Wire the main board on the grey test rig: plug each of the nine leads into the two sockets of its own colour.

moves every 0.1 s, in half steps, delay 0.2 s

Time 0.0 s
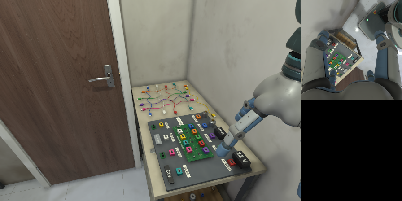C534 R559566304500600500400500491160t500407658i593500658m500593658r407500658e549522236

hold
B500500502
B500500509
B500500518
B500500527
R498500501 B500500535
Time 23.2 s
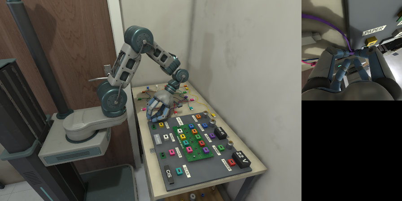C534 R498631408440571462458432440021t500479656i522500656m500519656r481500655e489535415

R502518499t500502499i496500499m500498499r502500499
R502518499501502504500i496500499
R500514500
R502510501
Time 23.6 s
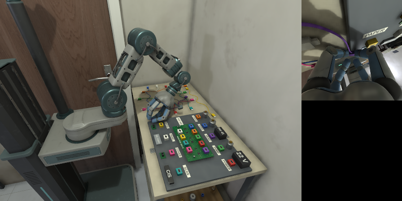C534 R498632407436567462460429442020t500479656i520500655m500518655r482500655e493537416

R500502500
R500494500
R500486500
R501478498
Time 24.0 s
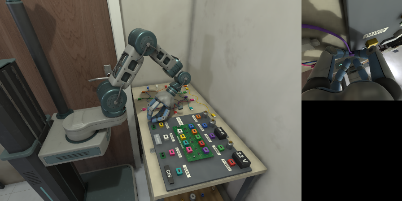C534 R498632408436567462460429442020t500479656i521500656m500518655r482500655e492537416

R500476500t500501500i497500499m500501501r499500501
R500480500
R500488500
hold
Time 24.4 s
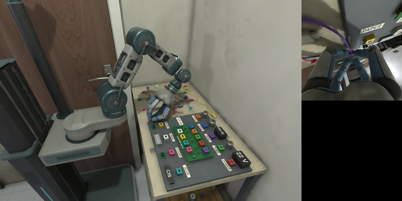C534 R498627408436567463460429442021t500478657i521500656m500518655r482500655e490535414

hold
hold
Rt500504499i494500498m500497499r503500499
Rt500505498i493500497m500496498r504500498
Ri492500497m500496498r504500498
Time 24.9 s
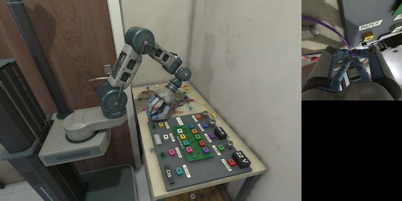C534 R498627408436567463460429442022t500478657i521500656m500519656r481500656e490535414

Rt500505498m500497499r503500499
hold
hold
R502478501508500486500e465472476
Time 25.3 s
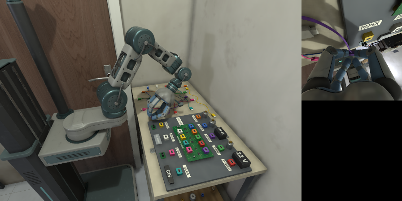C534 R498627407436567463460429442017t500479657i520500656m500515654r485500654e490535414

R508458502516498471500
R515442504521498462500t500506497i492500496m500499499r501500499
R528436512519498462500t500505498i493500497
R535434516519498462500
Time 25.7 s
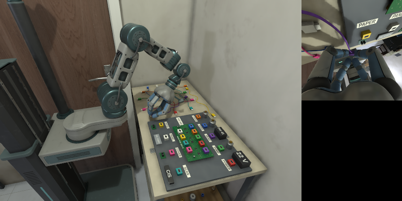C534 R500620408449580469450443435016t500479657i520500656m500514654r486500654e478527407

R535434516521496462500t500505498i492500497
R535434516521496460500i493500497m500501501r499500501
R537434516519496460500
R536436514519498460500e433498465
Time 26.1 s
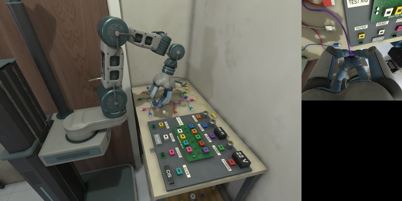C534 R507608412471594481440466428015t500479657i520500656m500513653r487500653e461523399

R536438512519498460500
R534440505519496462500i491500496m500499499r501500499
R529448492517494461500i492500497
R517466453515494463500
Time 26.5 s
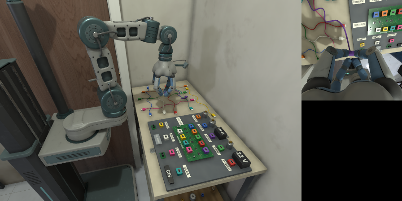C534 R517593415503600496436499423016t500479657i520500656m500514654r486500654e447523392

R501486415512494466500i492500496
R494500395507494469500t500507497i489500495m500498499r502500499
R495508397505496468500t500505498i491500496m500499500r501500500
R506510419506496464500i493500497m500501501r499500501
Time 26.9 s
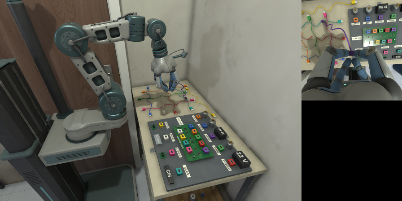C534 R519588404526596505442520421015t500479657i520500656m500513653r487500653e430528383

R517508445507498460500
R523504469506498464500i492500496m500499500r500500501
R525504484504500470500m500499500r501500500e469520485
R527504487504500472500m500500499r500500499e478512444
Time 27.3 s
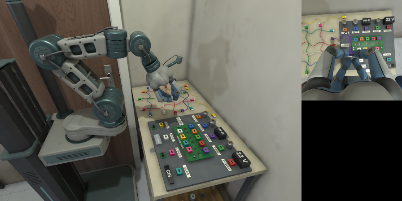C534 R522590388550586510451538422016t500479657i520500656m500513654r487500654e417535379

R531510484502500478500t500507498i491500496m500499499r502500499e500492396
R536516481502498484500t500508497i489499495m500497498r504500498e526472399
R543520481501498488500t500509495i487499493m500495497r506500497e537464440
R545522481501500490500t500510494i485499492m500493496r507500496e540466476
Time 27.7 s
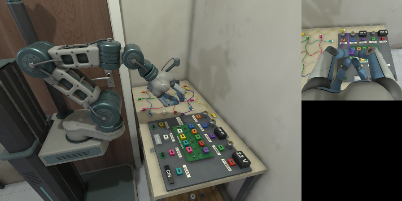C534 R529591386564575513459548422015t500479657i519500656m500513653r487500653e417534363

R554530476500500494500t500512494i482499491m500492496r508500495e561462498
R571544468499498498500t500511495i483499491r507500496e592456511
R580562466496498505500i483499491
R573576468494498513500
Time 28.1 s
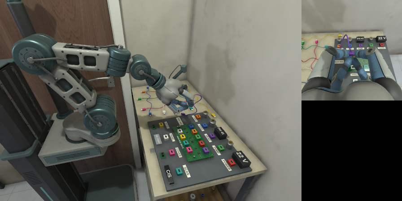C534 R540597381569571514463551422012t500479656i519500655m500510652r490500652e430526362

R561584475494500521500
R550584478495500526500
R540578484495498526500
R530568488494500521500
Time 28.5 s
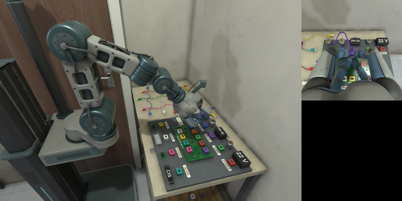C534 R554612375560579512458544420012t500479656i518500655m500510652r490500652e457522364

R519546491496500513500
Ri484499491
Rt500509496i486499493m500496498r504500498
Rt500505498i492499497m500502501r498500501
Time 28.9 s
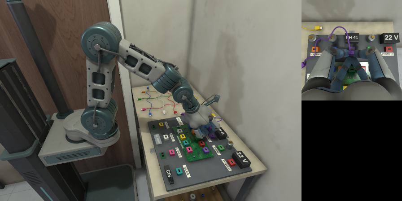C534 R559625373549587510454535419012t500479656i518500655m500510652r490500652e470525365

Rt500504499i494499498m500504502r496500502
Ri494498497
R500500500i493498497
Ri493498497
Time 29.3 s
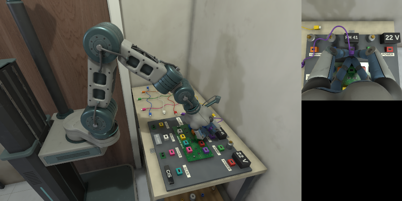C534 R559625373549587510454536419016t500478657i519500656m500513653r487500653e469525365

Ri493498497
R502502501i493498497
R512504503498498499500i493498497
R522508504498496499500i493498497
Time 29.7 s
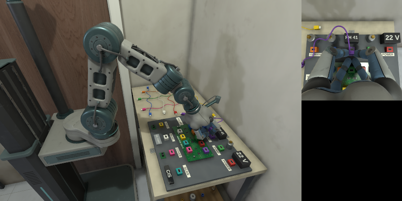C534 R559625373549587510454536419017t500478657i519500656m500514654r486500654e470525365

R524508503498496499500i493498497
R518508501499496498500i493498497
R512506501t500506498i493498497
R506508502i493498497
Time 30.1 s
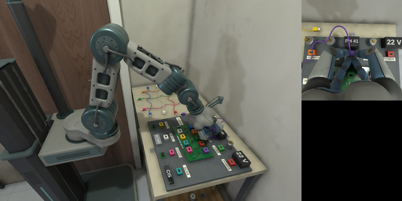C534 R564626374549586510457535417017t500478657i519500656m500514654r486500654e474526365

R502506501i493498497
R500506500i493498497
R500508500i493498497
R500508500i493498497
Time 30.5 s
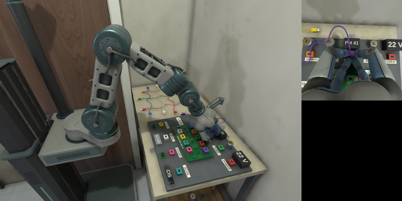C534 R564628374550586510457535417016t500478657i519500656m500514654r486500654e475527365

R500506500i493498497
R500504500i493498497
Ri493498497
Ri494498497
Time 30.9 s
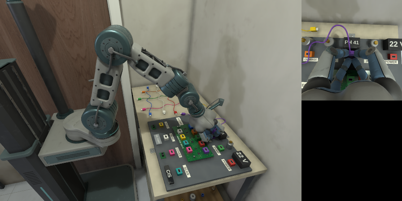C534 R564629374550586510457535417016t500478657i519500656m500514654r486500654e476527365

Ri494497497
Ri494497497
Ri493497497
R500502500i493497497
R499504502i494497498
